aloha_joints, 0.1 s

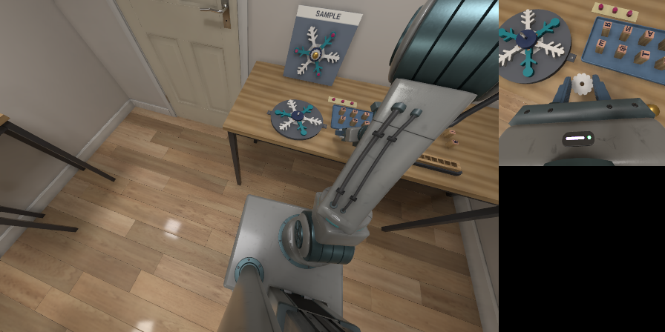R joints -10 20 -42 137 -83 -43 -133, 497 -102 866, 63 24 -74, 35 -94 0, 41. Torso joints 416. Base. Head 14 63. Camera -15 165 1407, 44 11 -89, 25 -97 0
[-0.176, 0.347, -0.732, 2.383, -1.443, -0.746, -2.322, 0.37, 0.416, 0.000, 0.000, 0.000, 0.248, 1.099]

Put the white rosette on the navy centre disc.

[-0.251, 0.313, -0.682, 2.345, -1.499, -0.696, -2.236, 0.28, 0.416, 0.000, 0.000, 0.000, 0.248, 1.099]
